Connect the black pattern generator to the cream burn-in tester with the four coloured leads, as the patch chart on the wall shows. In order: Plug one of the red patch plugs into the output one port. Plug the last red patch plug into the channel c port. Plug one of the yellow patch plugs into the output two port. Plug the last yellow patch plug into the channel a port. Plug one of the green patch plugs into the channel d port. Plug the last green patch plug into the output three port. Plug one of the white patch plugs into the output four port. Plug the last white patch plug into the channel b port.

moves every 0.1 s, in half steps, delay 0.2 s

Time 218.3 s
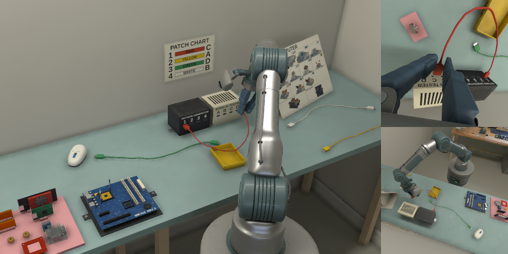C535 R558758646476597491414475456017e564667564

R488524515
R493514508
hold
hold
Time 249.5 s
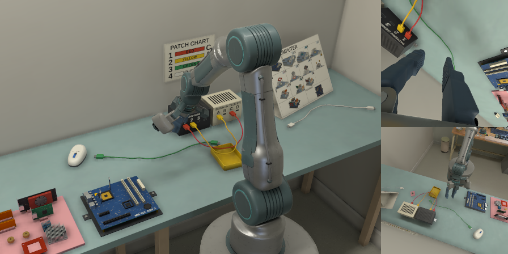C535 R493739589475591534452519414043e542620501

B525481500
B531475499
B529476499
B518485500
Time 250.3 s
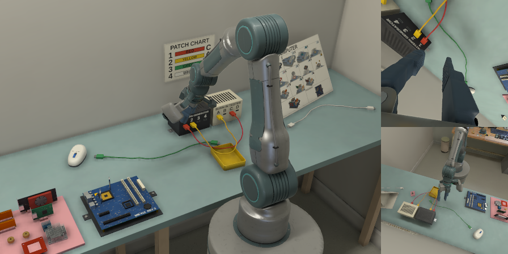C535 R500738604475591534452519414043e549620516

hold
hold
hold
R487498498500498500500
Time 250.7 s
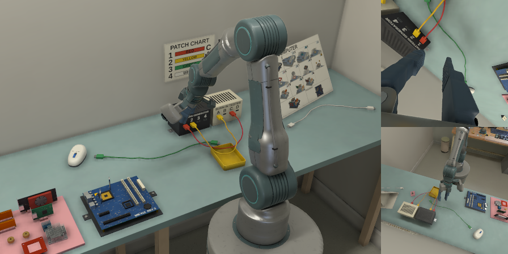C535 R499739604475591534452519414043e549620517

R470500495497494499500
R441502490493490499500
R417504487491486500500
R398506486490482498500
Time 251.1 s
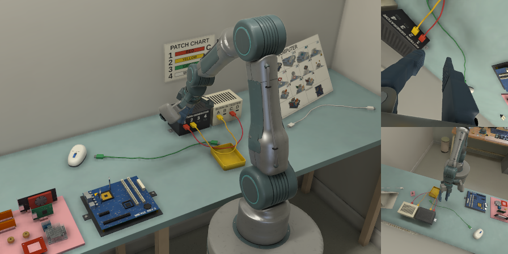C535 R496739604474591533454518413043e547620518

R390508483490480498500
R387510482487480498500
R389512481487480496500
R390516483484480495500
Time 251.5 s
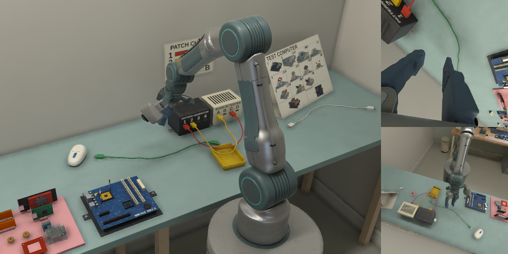C535 R474741601473594522466512407043e535625525

R390520483482480491500
R392528484478480489500
R399540483477480485500
R409556486476480483500
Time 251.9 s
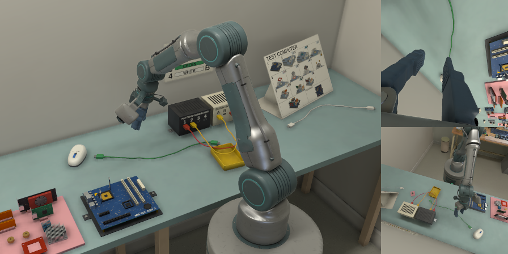C535 R451745597477597507480502402043e519636535

R421568487479480482500
R437572488482484482500
R453566488485486485500
R471548492490490489500
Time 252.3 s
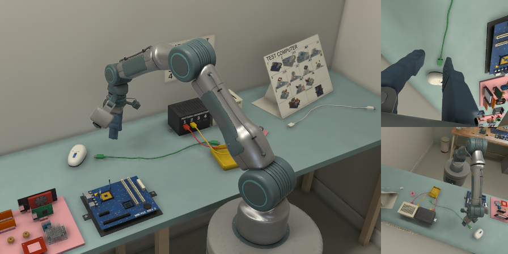C535 R434755595489599490492489401043e505651543

R484530495495494494500
R495510498
hold
hold
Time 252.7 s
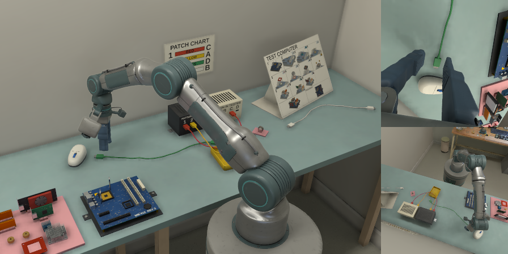C535 R426767593500598482498482402043e494667548

hold
R501508497500498500494
R502520495500498500485
R502532495
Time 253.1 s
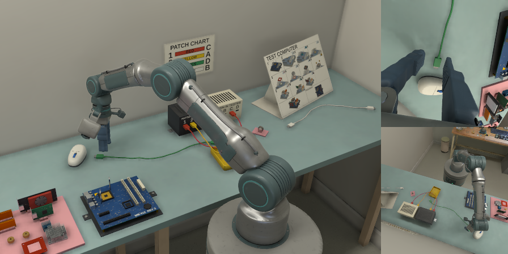C535 R426767593500598482498482402043e494667548

R502534495500498500487
R503530496
R503522496
R504514498
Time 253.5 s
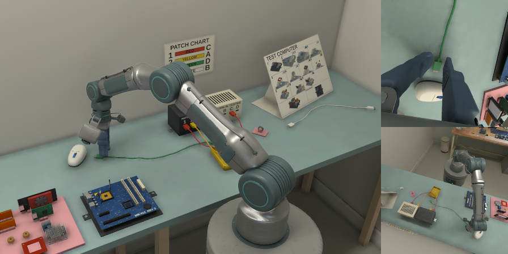C535 R426774593500598482500482402027e492671549

R502510499
hold
hold
R503502496500500500474
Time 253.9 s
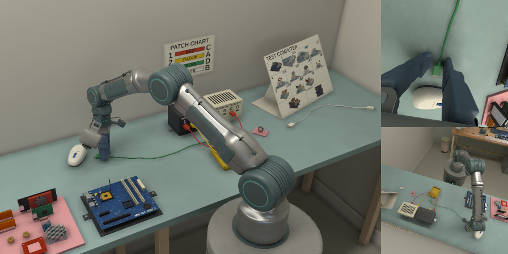C535 R426777593500598482500482402027e491672550

hold
hold
hold
hold
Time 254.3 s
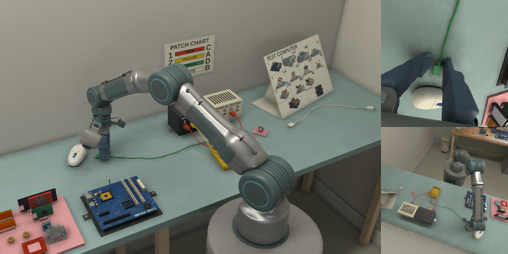C535 R426777592500598482500482402018e491672550

hold
R502498499
R502490499
R502478499
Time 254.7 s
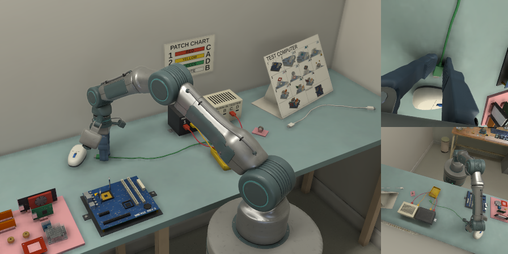C535 R426777592500598482500482402017e491672550

R504462498
R504456498
R504468498
hold
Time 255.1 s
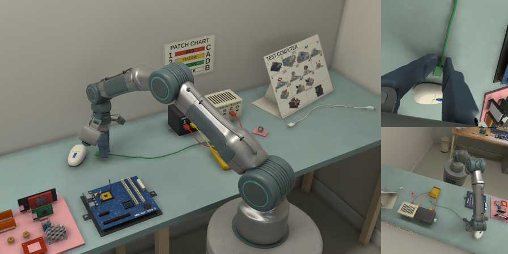C535 R426772592500598482500482402017e492670549

hold
hold
R502486499504506503500
R502470499505516504500
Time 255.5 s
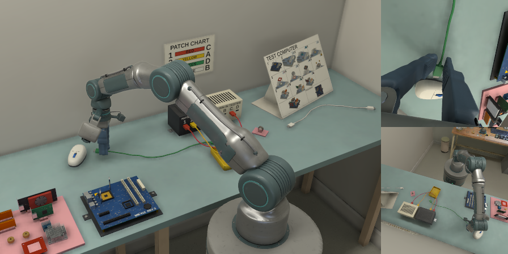C535 R426770592500598482500482402017e493669548

R504446498506530508500
R506428499508542511500
R512414498510550515500
R521408496510556515500
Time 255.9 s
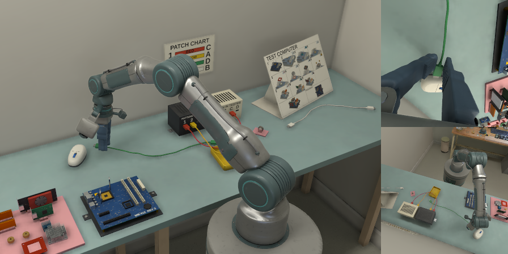C535 R426761592492599487481486403017e498659545

R527406495508558516500
R531406495507558517500
R533408494507556517500
R533408494506556520500
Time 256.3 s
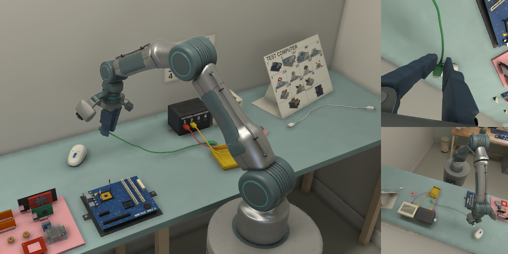C535 R430745592479598498449487415017e507645538

R532406492504556521500
R535406493501558520500
R535406493499558521500
R533406494498556522500
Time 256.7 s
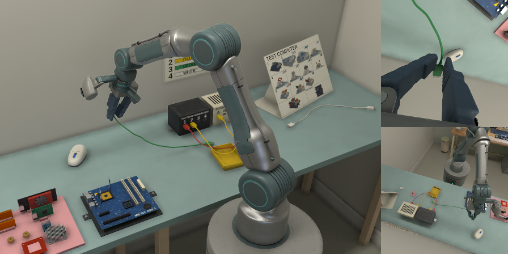C535 R436726591467594512422480441017e522631526

R535404493498556522500
R536404495496556522500
R537406494491556523500
R538408496490554523500
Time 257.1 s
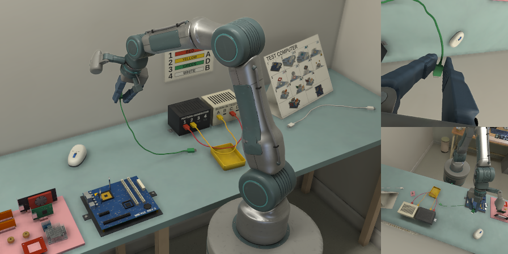C535 R443707590461588525409466477017e535622515

R539410498490554523500
R542410498488554524500
R546410501486554525500
R549412504484554526500
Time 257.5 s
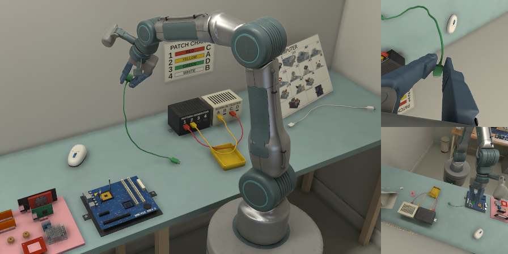C535 R452686589457583536417448520017e549617503

R554418508484554526500
R560424516485552523500
R575444531487548518500
R593470544489540510500
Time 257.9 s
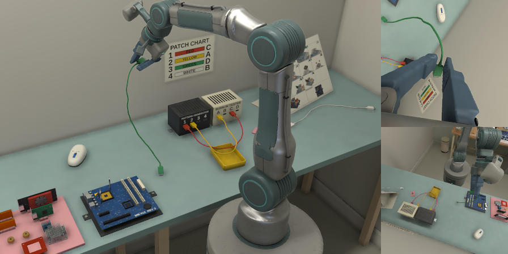C535 R463670591457579543442439554017e557616496

R602510553497522495500
R606542556504504482500
R601566556509488473500
R597576551509478470500
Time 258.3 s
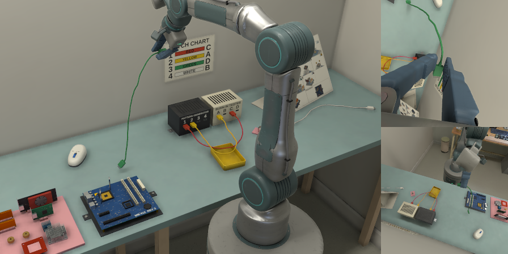C535 R480668600464581547454441566017e559616494

R593584549510470468500
R589590546508466469500
R585592546507464469500
R584592544505464470500
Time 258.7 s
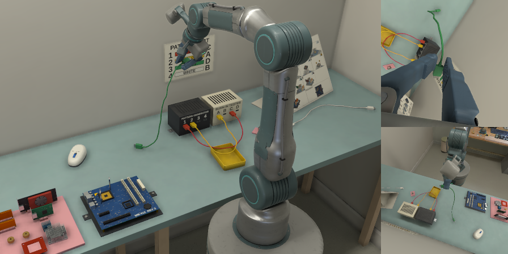C535 R499685611473584547433448553017e559616496

R584592544503462471500
R583592543501460472500
R583592543500460473500
R583590543496460475500
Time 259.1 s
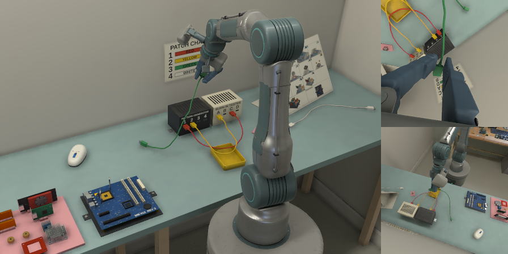C535 R516704621478588543412463530017e557617506

R583588543493458479500
R583588543492456480500
R583588543491456482500
R583588543487456484500
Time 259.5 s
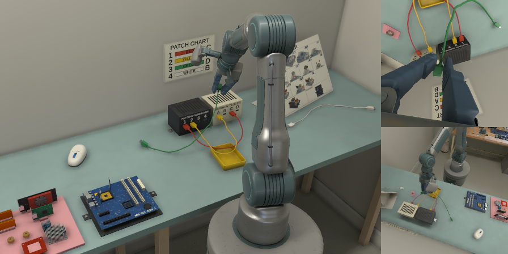C535 R533723631481592533402479503017e556621522

R583586543483456489500
R586584543477456491500
R584580544473456496500
R575576544469460501500
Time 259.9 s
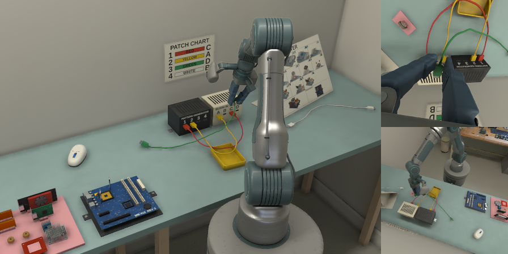C535 R552744641482597514406487470017e563634550

R552572543474470502500
R526566541483480502500
R502554535493490499500
R491540527497496499500
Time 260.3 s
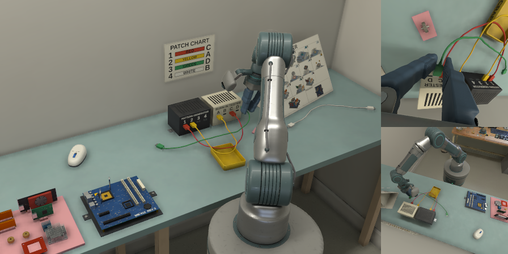C535 R564760651480598491415478452017e569655571

R489524517
R491514509
hold
hold
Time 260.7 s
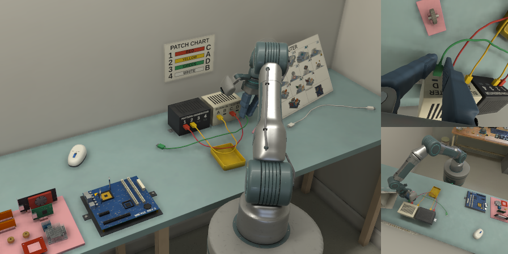C535 R563766656480597489416478451017e569662576

hold
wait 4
R496496497
hold
hold
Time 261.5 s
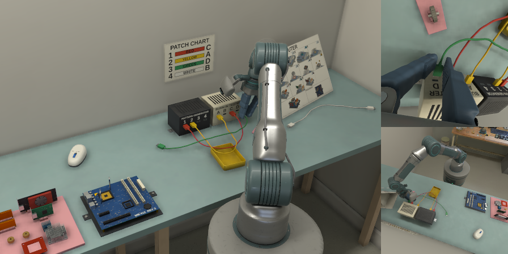C535 R563767656480597489416478451017e569663577

hold
R498498501
R496498505502502499500
R494496505
R496496505
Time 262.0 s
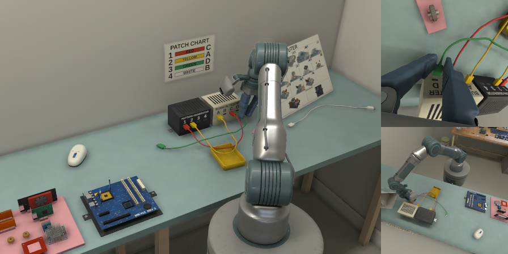C535 R562767656480597490416478451017e568663577

R497498504
R496502502
R495500503
R495498503
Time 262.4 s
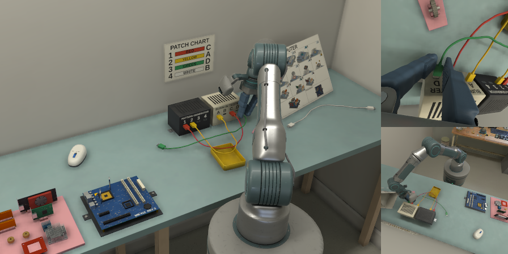C535 R561767658481598490415478452017e568664578

R495498503
hold
hold
R496498502501498502500
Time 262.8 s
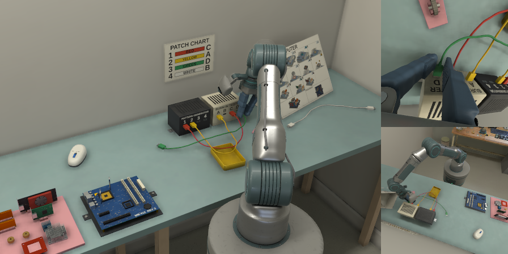C535 R561767658481598490415478452017e568665578

R494498505502498504500
R491498509
R490498512
R489498513
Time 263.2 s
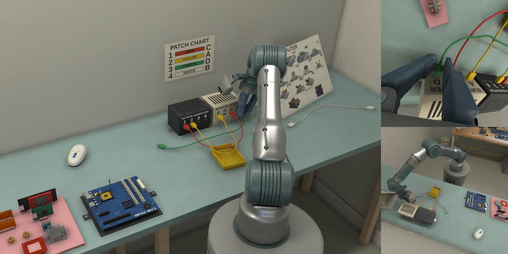C535 R561767659479597490416477451017e568666579

R489498510
hold
hold
R495498503
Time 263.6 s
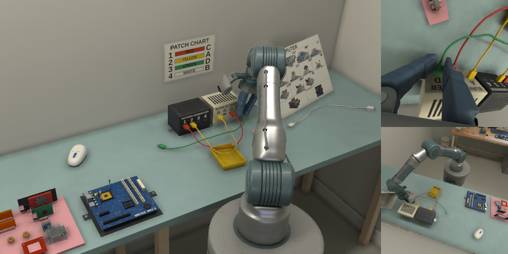C535 R560767660480597489416477451017e567667580

R499498498
R501498497
R502498495
hold
hold
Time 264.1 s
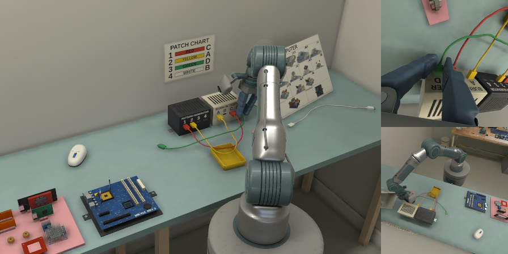C535 R560767660479597490416477451017e568666579

R500496496500500500510
hold
hold
hold
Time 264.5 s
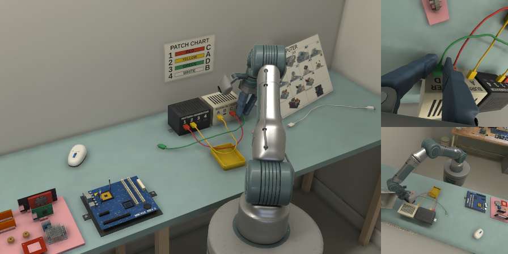C535 R560767660479597491416477451017e568666579

hold
R502494495
R503488492
R504472491
R502456490502500499503
